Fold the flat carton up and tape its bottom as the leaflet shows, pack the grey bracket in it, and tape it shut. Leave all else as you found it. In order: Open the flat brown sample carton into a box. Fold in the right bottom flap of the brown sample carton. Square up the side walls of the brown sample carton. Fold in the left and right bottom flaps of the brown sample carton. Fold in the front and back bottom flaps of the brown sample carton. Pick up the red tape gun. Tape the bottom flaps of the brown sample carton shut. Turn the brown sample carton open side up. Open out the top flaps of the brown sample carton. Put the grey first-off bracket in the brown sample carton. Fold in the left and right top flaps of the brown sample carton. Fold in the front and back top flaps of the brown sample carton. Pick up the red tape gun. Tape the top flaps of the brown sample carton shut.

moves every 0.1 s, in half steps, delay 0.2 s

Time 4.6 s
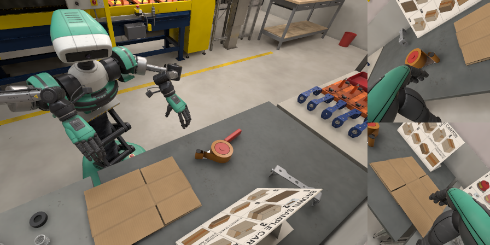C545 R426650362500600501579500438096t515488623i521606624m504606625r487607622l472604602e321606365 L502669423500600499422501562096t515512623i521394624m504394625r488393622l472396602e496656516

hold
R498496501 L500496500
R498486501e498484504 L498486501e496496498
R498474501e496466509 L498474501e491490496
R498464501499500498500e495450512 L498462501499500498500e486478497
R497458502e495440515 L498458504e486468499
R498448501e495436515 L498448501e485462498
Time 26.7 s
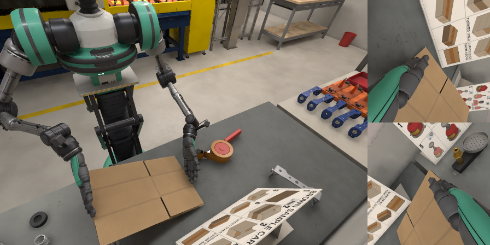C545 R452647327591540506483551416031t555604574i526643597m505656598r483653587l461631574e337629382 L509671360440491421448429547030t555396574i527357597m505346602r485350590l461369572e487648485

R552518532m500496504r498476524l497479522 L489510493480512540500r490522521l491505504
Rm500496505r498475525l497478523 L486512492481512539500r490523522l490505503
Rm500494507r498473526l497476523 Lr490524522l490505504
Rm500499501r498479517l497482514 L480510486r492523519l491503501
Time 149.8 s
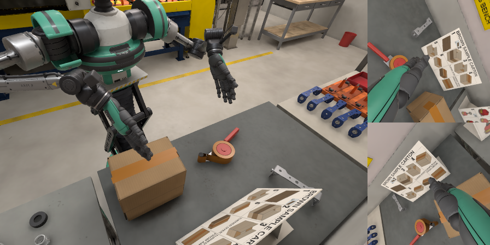C545 R484600349588530538510566425028t555604574i527641600m505653602r482645598l459625583e353577353 L535600397457529415427434514029t556396575i527357597m504346602r483355597l460377585e528616512

Lt499500500 B495483438
Lt497499500 B496486448
B497491464
Lt499499500 B499496483
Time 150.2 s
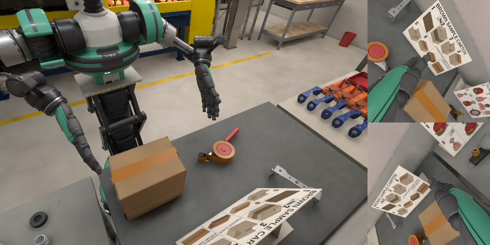C545 R455600336593529521497566425028t555604574i527641600m505653602r482645598l459625583e329577364 L514600375443530424430434527030t557397575i527357597m504347602r483355598l460377585e529616490

hold
hold
hold
Lt500500499
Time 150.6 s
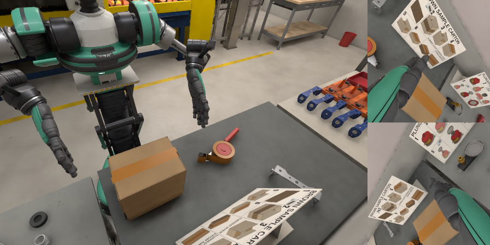C545 R445600334594529515492566425028t555604574i527641600m505653602r482645598l459625583e321577370 L507600369438530428432434531029t556396575i527357597m504347602r482355598l460377585e529616482

Lt499500500
Lt499500500
Lt498499500
Lt499499500
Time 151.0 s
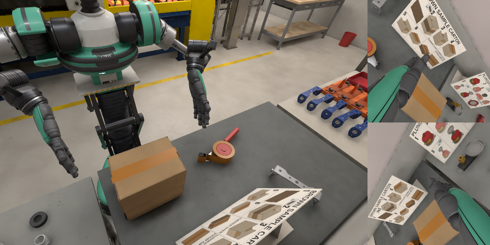C545 R446600334594529515492566425028t555604574i527641600m505653602r482645598l459625583e321577370 L507600368438530428432434531030t557397574i527357597m504347602r482355598l460377585e529616482

hold
Lt501501500
R499524503496500498500 L494522501496500498500
R502566511486502492500 L486564504486500492500t500501500
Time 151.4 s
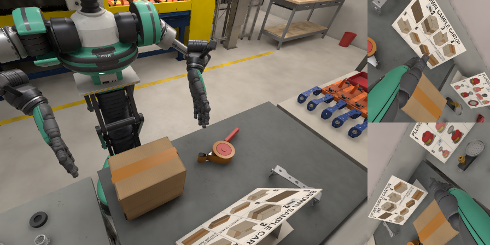C545 R446600334594529515492566425028t555604574i527642600m505653602r482645598l459625583e321577370 L507600369438530428432434531029t555396574i527357597m504347602r482355598l460377585e529616482

R501600518479502489500 L481600507479498489500t500499500
R502610522477502488500 L477610509477498488500
R501596521479502489500 L480596510479498489500
R503572517486500492500 L485572506485498490500
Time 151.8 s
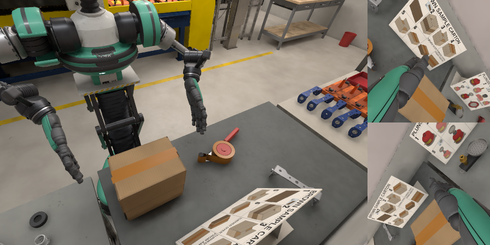C545 R446611335596526513494560420029t555604574i527642600m505653602r482645598l459625583e320581371 L505611369439527425429440536029t556396574i527357597m504347602r482355598l460377585e525621491

R502552511490500494500 L490552503489498493500
R502546508492500495500e501540506 L491544501491498496500
R503546510491500493500e499558514 L492544502491500496500
R503550512490502494500e499570522 L490548503490500494500
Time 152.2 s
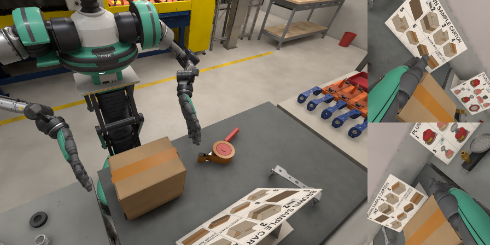C545 R447627339597522510497551414029t555604574i527642599m505653602r482645598l459625583e320587371 L502627370442522422425450542029t555396574i527357597m504347602r482355598l460377585e516627500

R500554512490502494500e500576531 L489554504490498494500
R501558513490502494500i500502497e501580537 L489558504490498494500
R500560512489502493500e502578543 L489556504489498493500
R501542509e503554533 L492538502492500495500
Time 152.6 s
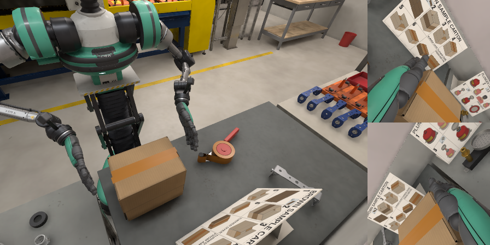C545 R448638341598518508499544410029t555604574i527642599m505653602r482645598l459625583e320604377 L500638371443518420423456546029t555396574i527357597m504347602r482355598l460377585e508632505

R499520503e501526518 L497516502
R500504500500500500500
hold
hold
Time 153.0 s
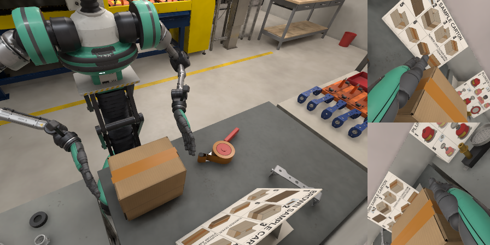C545 R447644342599515506500540408028t555604574i527641600m505653602r482645598l459625583e321611382 L499645371443516419422460548029t555396574i527357597m504347602r482355598l460377585e505633507

hold
hold
L499498498
hold
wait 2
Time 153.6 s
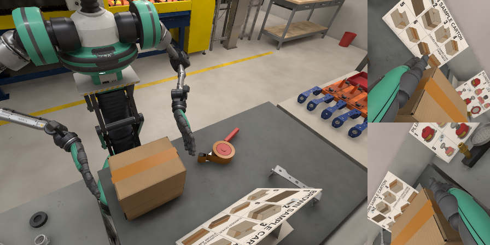C545 R448645342599515507500540408028t555604574i527641600m505653602r482645598l459625583e321611382 L499644371443516419421460547029t555396574i527357597m504347602r482355598l460377585e505634506

R525534518493500497500e522562529 L479536489493500497500
R547568532490502494500e545618568 L457568479487500494500
R553574538490502494500e557628587 L448574475487500494500
R543552530491502496500e551594582 L454550478492500495500
R535530523e540560555 L464528482496500498500
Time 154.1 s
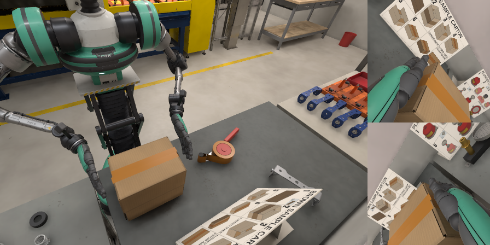C545 R452651345599514506501537407028t555604574i527641600m505653602r482645598l459625583e325622387 L495651369443513419421464549029t555396574i527357597m504347602r482355598l461377585e499638505

R528512516499502498500e529532529 L473510486
R517502509 L486500492l500501501
Li500501501l499501501
hold
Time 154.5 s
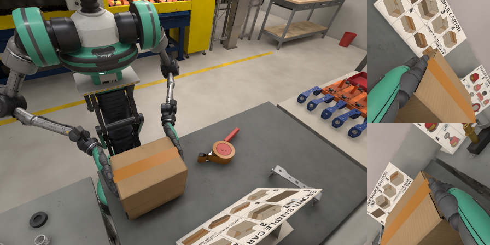C545 R459658349599512504500532405029t555604574i527643598m505653601r482645597l459625583e333636399 L488658365444512418420468551029t555396574i527357597m505346601r483354596l461376584e490643501

R504498507i499501498m499499502 Lt500500501i499501502r500502502l499501502
Rr500498502 Lm500502502r500502503
Ri498500499m499498503 Lr500503503l499502503
R505500504i498500498m499499502r500497503 L493500497t501501500i500501501m500502502r500503503l500502502
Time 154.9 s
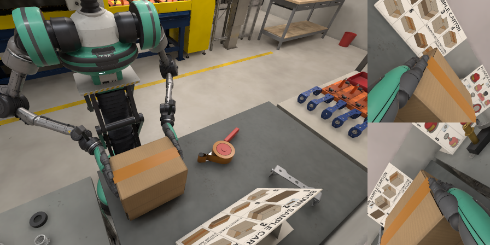C545 R460658350599512503499532405031t555604574i528644596m505655600r483646596l459625583e334636400 L487658365444512418419468550030t556396574i527356596m504346601r483354596l460376583e489644501

R508500505i498500499m499499501e505506504 L492500495t501500500r500501501l499501501
Ri498500498m499498502r500497504 Lt499500500m500502502r500503503
Ri498500498m499497503 Lt499499500l500503503
Ri499501496m499498502 L493500497r500504504l500503503
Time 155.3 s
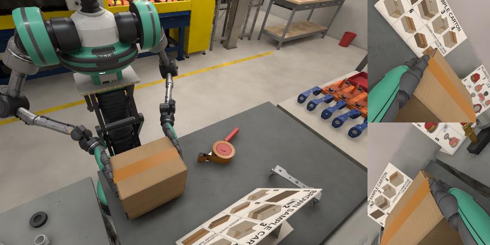C545 R460658350599513502498532405031t555604574i527644596m504655601r483646596l459625583e334637400 L487658365445513418419468550030t557397575i527356596m504346601r482354596l460376583e489644501

Rm499497503r500497504 Lm500502503l500503503
R506494506503496498500i500502496m499498501 L492496495500504504500m500503503r500504505l500503504
R507472500516496504500i500499502m499497503r499497503e492474456 L494474494512504512500i500501502
R510450497530494512500i501499502m500498501r499498502e490450417 L497452490526504520500l500504504
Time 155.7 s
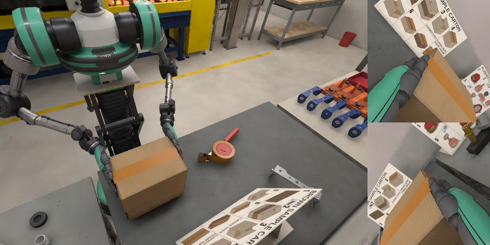C545 R460658349599513502498532405031t555604574i526645593m504654601r483646597l459625583e334637401 L487658365445513418419468549030t556396574i527356596m504346601r482355596l460376584e489644501

R509442492538492517500i501497504m500497502 L498442485532504523500m500503504l500503503
R509450492539492519500i500499502m500498501r500496504 L499448482535506523500i501500500m500503504l501503503
R509460492538494517500m500497502 L500458484535506523500i501501501
R509466492538494517500i500499501m500499499r500495505 L499466487535506523500i501500500m501502502
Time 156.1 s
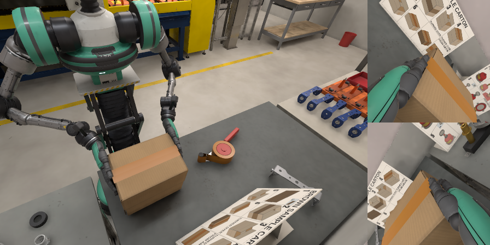C545 R460651348598520505495546411031t555604574i527644595m504654601r482646596l459625583e333630389 L488651364443520420422454543029t556396574i526356597m504347602r482355597l459377585e494643497

R509474492539492519500i500499501m500499499 L498474485535506523500
R511478491539492519500m500501497 L499480482535506523500i500500499
R513486490540494516500m500500497r500495505 L500486481533506525500i500499498
R513490487540494516500m500502495r500495506 L503492482533506525500i500500499e526484431
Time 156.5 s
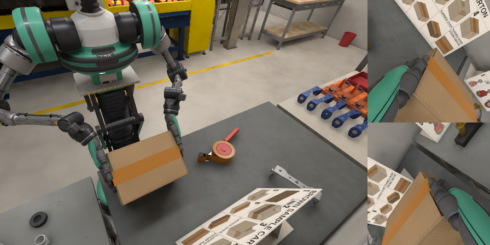C545 R461645346594531513488566426030t555604574i527644596m504654601r482645597l459625583e336622376 L489645361439531427431434529029t556396574i527356597m504347602r482355598l460378585e502641485

R513496487538494517500i500499502m500502495r500495506e545486466 L503496482535504523500i500501500l501502503e522482431
R513500487538494517500i500498503m500500498 L502500480535504523500
R512506486539496519500m500500502r500493508 L502506480535504523500
R512512486539496519500m500499503 L502514480535504523500i500499499
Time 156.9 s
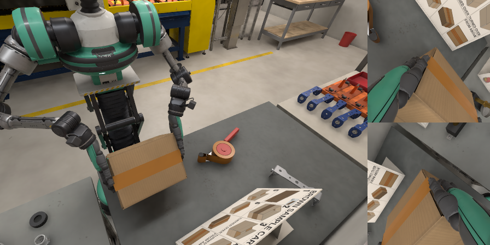C545 R462644343589539525480581445032t555604574i527645595m504656597r482647595l459625583e344619369 L490644358432539437442419512029t556396574i527356596m504347602r482355598l460378586e508638471

R513518487538496517500m500499503 L504520479535504523500i499500501m500502503
R512524486538498517500i499497503m500497504r500492508 L504524479533502525500l500502502
R514528485538498517500 L502528480533502525500r501503503
R515532486538498517500m500497503r500492508 L502534480535502523500m501501502l500501501
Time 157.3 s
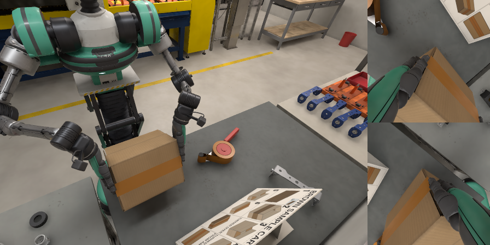C545 R464647339582544537468588466032t555604574i527645595m504656598r482646596l459625583e355617364 L491647355425543450455411491029t556396574i527356595m504346602r482355598l460378586e509634457

R517540485538498517500i500497503m500498503 L503542477534502522500i500501501m501501501
R515546486538498517500m500498503e577484489 L503548477534502522500m501501502
R514546489534498515500m500497503e577480492 L500550481531500521500
R514540492530500512500i500497504m500498502r500493508 L496544486525500518500i500501502m500502502l500501500e491464450
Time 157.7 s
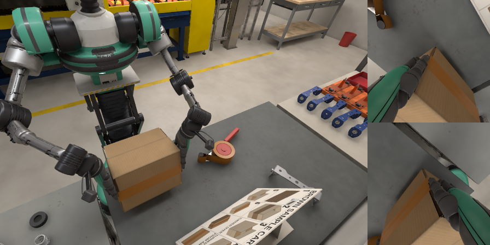C545 R465656335574544551454588491031t555604574i527644596m504655600r482645597l459625583e372615361 L493656351418543463469411466029t556396574i527356596m505346602r482356598l460378586e507626441

R511530498i500496504m501497503 L495534491514500512500m500502502e499474470
R509520504507502500500r500493507 L493522497m500501500e503490489
Ri500496505m501496504r500494507 Li500500501m500501501r500502503l501501502
Ri500496505r500494506 Lm500502502l501501502
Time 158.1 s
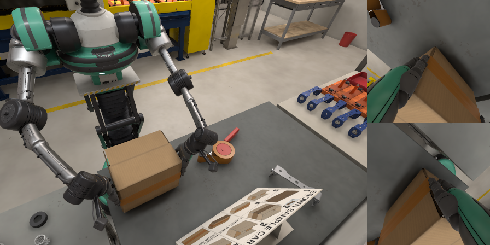C545 R466664334570541559447585504031t555604574i527644596m504655600r482645598l459625583e382613361 L494664349414541470476415453030t556396574i527356596m505346602r482356598l460378586e506621434

R507496503m500497504 L492500498
Rm500496505r500496504 Li500502502m500503503l501500500
R504496502r500495505 L496500498r501503503l500500499
R490494494m500497504 L509498507i500501501
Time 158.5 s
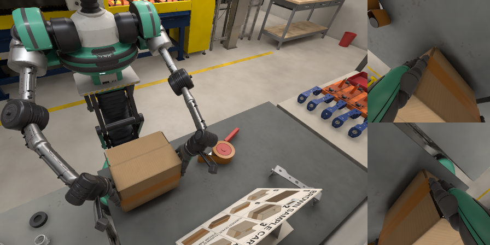C545 R466665334569542559446584504030t555604574i527644597m505654601r482644599l459625583e383613361 L494665349414541471476416452030t556396574i527356596m505346601r482355598l460378586e506621434

R474494488499502494500 L521496516494498501500i501502501l500499499
R467496492485502486500 L520496525480496493500i500500499m500500501r501501500l500499500
R469498502467504480500i500502498m500501498r500503497 L511498531464496482500i500497496m500498499r500498498
R474496515457504474500i500503496m500502497r500505495 L498498532455498475500i500497496r499497497
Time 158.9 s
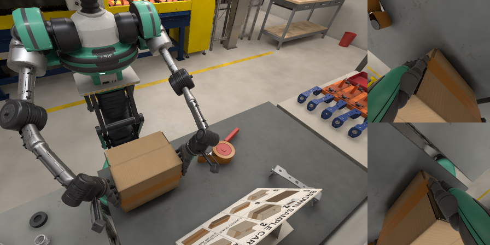C545 R463665332571541558448586503027t555604574i527640601m504651605r482640603l459625583e376615361 L497665351414541469476414454027t556396574i527360601m504349604r483358601l460377585e508623439

R478496522454504474500r500505495 L492496530454498474500m500500499
R479498524454502474500i500502498m500502498 L489496528452496475500i500497496m500498497
R483500522453502472500 L489498525452496475500m500498497
R484500521453502472500e414500532 L489500525452498475500m500498497
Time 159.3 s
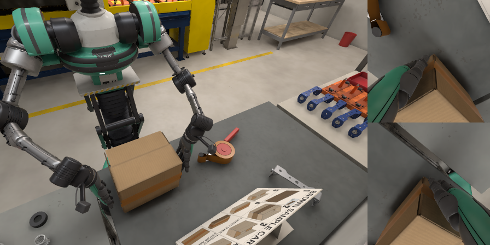C545 R459665334578543545461590481029t555604574i527642598m504652603r482644599l459625583e359619364 L497665356421543457463410477027t556396574i526360601m504347603r482355598l461377585e511632455

R487502522456502473500 L488502523454498474500m500498497
R489504521457502474500 L489504521456496477500
R490510518460504475500 L488508519459496478500m500497497
R491512517461504477500 L489512516459498478500
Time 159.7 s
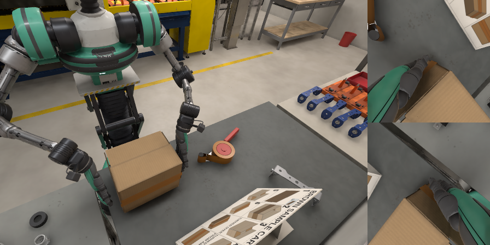C545 R456664338587540530478585451030t555604574i527644597m504654602r482645598l459625583e342620371 L495664360430540441447416506027t556396574i526359600m504349605r482355598l461377586e509637475

R492514518461502477500 L488514514459498478500m500497496
R494516517461502477500 L489514513462496479500e469508558
R496516516462502476500 L489516513462496479500m500500499
R497516518462504476500 L488516512460496480500m500501501
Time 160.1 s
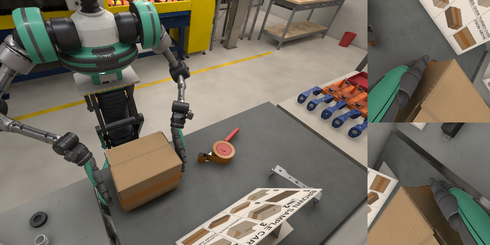C545 R455666341593532518490570429030t555604574i527644597m504654602r482645598l459625583e333622379 L493666363436532430434430528028t556396574i526359600m504346602r482355598l461377586e504640490

R496516516461504477500 L488516512460496480500
R496518516461504477500 L488514512459496478500
R495518515464504479500 L491514512462498479500
R494514510477504485500 L493510509476498487500
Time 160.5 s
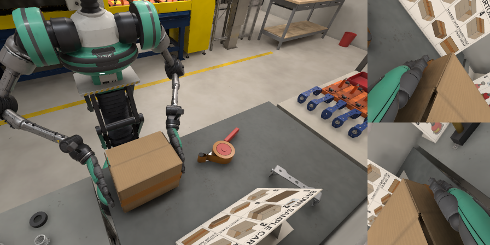C545 R454668344597520510499549413030t555604574i527644597m504654602r482645598l459625583e331632393 L491669365442520421424451543028t556396574i526359600m504346602r482355598l461377586e496642499

hold
hold
R501500497500500500500
hold
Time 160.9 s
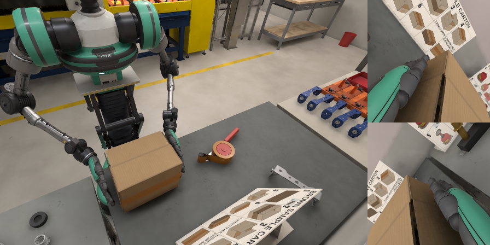C545 R453670347599511505501533405030t555604574i527644597m504654602r482645598l459625583e335640409 L490670367444512418420468550028t556396574i526359600m504347602r482355598l461377586e490643502

R504500502 L498500501
R517500513 L488500500
R533500525 L479500496
R536498525 L476498491500498500500
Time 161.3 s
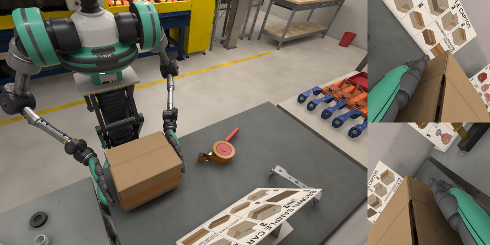C545 R453671346599511505501533405030t555604574i527644597m504654602r482645598l459625583e335640409 L490671367444512418420468550028t556396574i526359600m504347602r482355598l461377586e490643502

R527498519 L478498490
R515498510500498500500 L483498491i501498498
Li501499499l499499499
Rt499500500r500497503 Li501499499
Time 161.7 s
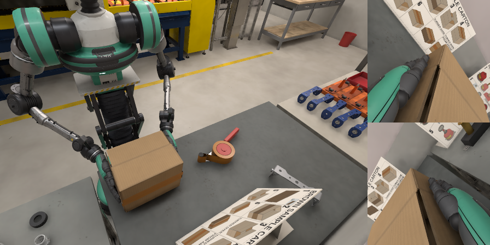C545 R459671350599512505501532405031t555604574i527644596m504655600r482647595l459625582e339643412 L487670366446512417419468549029t556396574i526357598m504346602r482355597l461377585e484645501

Rm500498502l501499502 Li501500499l499500499
R509494507504498500500 L492496495501504502500i501500499l500501501
R511476503516498507500m500497503r500496504l500498502 L493478492514504508500t500501501l501503504
R511456498527496514500t501500501l500498502e472456402 L496458489526504517500i501500499m500502502l500500499
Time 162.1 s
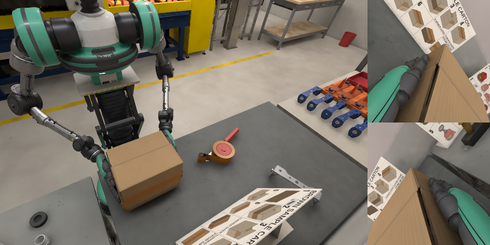C545 R459671350599512505501532405030t554604574i527644596m504655600r482647595l460626582e339643412 L486670366446512417419468548030t556396574i527356596m504346601r482354596l460376584e483646501

R510452494535496519500m500497504e476440382 L497452483534504522500i500501499r500501501l500500499
R511460491537494520500m500497504l501495505e491440391 L498460480537506522500t500501502i500500498l500500499
R513468490537494520500t501500500m501496504e504448409 L499468482536506521500t499500501i500499497r500502501l499500498
R513472490537494520500t501499500m501496504l501496504e512456423 L497474483534506522500t499500501i500499497
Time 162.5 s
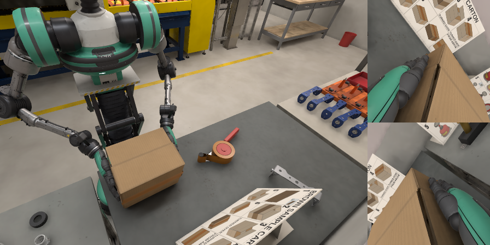C545 R459665349598520507497546411031t556604574i527644596m504655600r482647595l459625582e335636398 L487665365444519419422453542029t555396574i527357597m505346602r482355597l461377586e487645499

R513478490538496517500m501496504r501496505l501496505e521464434 L499480482535506523500t500500501i500498495m499501501l499499497
R513480490538494517500t498501500m501496505r501497504e527472444 L500484481535506523500i500497494r500500501l500499497e545492434
R513484487538494517500t494503500i500499501r501496505l502495505e535480454 L500488481535506523500t500501501i500497493r500499500l500499497
R515486486538494517500t498501500r501496505e541484459 L502492480535506523500m500502502r500501501l500499496
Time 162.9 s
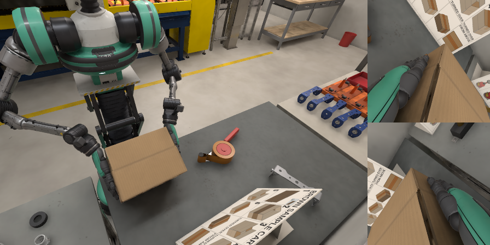C545 R460660346594531515489566426031t558603574i527644596m504654601r482646595l460624583e337627382 L488660362440531426431434529029t555396575i527356597m504346601r482356597l460378586e495644489

R515492486538496517500t498501500r501496505l501495505 L501496478537506522500t500501501i500500499r500502502l500501498
R516496488538496517500t501499500r501496505l501496505 L501502478537506522500i500502503m499502503l500499499
R515500486538496517500t501499500l501496505 L501506478535506523500t499500501i500501503m499503504r500502503l500500502
R517502485538496517500 L501508478535506523500i500503504
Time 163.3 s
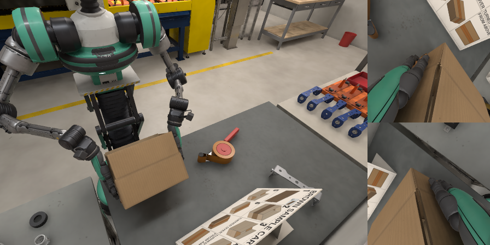C545 R462659343588540527479582447029t555604574i527643597m504653602r482645597l460622585e346623372 L490659358433539438444418509031t556396574i527353592m505346601r483355597l460378583e502641471

R517508485538498517500t496502500 L501512478535506523500i500502503
R519512484538498517500t498501500r501497503 L501516478535504523500
R519516484540498516500t498501500 L500520477535504523500
R519518484540498516500t501500500 L500522477537504522500t499500502
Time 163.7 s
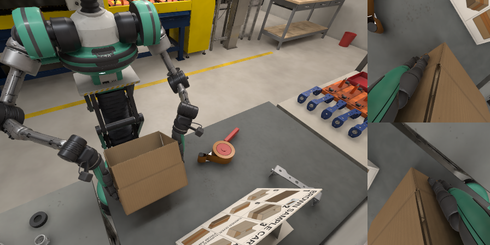C545 R463661340582544537468588466030t555604574i527643597m504653602r482645597l460622586e355623368 L492660355426543448455411491030t556396574i527356595m504346601r483355598l460377585e504638461

R520524486538498517500t502499500r501496504l501497504 L500528477535504523500i500501502
R520530486537500515500 L500534477535504523500m500503503
R517532490533500513500l500498503 L498536480531504521500e496450426
R515530494528500511500t499501500l500498502 L495532484526502517500t499501502e500448437
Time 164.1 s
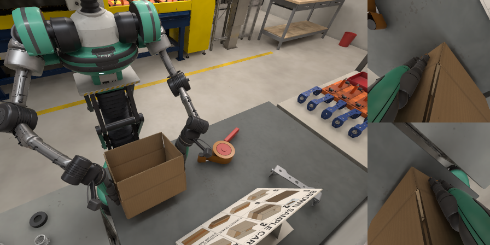C545 R465666336574544550455589488030t555604574i527644597m504654602r482645597l460622586e370620364 L493665352419543460468411469030t556396574i527356596m504347602r482356598l460377585e504632446

R513524499517500506500 L495526491514502512500i500501501r499501501e500464461
R511516503m501495505r501496505l500499501 L493520497t498501503i500501501r499501500e499482482
R509508504l500498502 L490512499499500503500i500501500e500496496
Rl501498502 Li500500499
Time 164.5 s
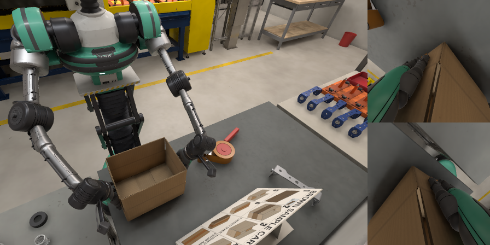C545 R466673334569541559446584504030t555604574i527644596m504654601r482645597l460622586e385616363 L494672349414541470477415453029t556396574i527356597m504347602r482356599l460377585e504622433

Ri500498502l501499501 Li500501501
Rl501499501 Li500502502m500501502r500499500
R505496501 L495500499i500501501
R489492493m501495506 L511496510
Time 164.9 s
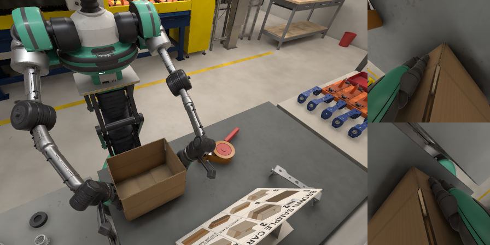C545 R466674334569542559446584504030t555604574i527644596m504654601r482645597l460622586e387616364 L494673349414541470476415452029t556396575i527356596m504347602r482356598l460377585e504621433

R471482482500502493500 L528486520498500504500i500501501m500502502r501500500
R465454484493504492500l500501499 L530454524492500498500i500500501m500501500
R470422492485502490500i500501499m499502497r499502497 L520420523484500493500t500499499i500499500m500499498
R476398503481502488500m499504495r499503496e417494489 L511398522479498489500t501499498m500498497
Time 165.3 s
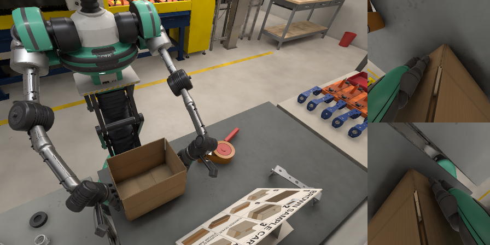C545 R464672332570540559447585504027t555604574i527642598m505650606r483642601l461621587e384616363 L497672351414540470477415453029t555397576i527357597m504348604r482355598l460377585e506622435

R477390504480500486500e424486489 L508390521478498490500
R480390505480500486500m500502498e437482491 L507388519478500490500t499499499e542490543
R486392504480500486500e449480493 L504390514479500489500e551472539
R495394508481502488500 L496394509482500490500t499500500e547464528
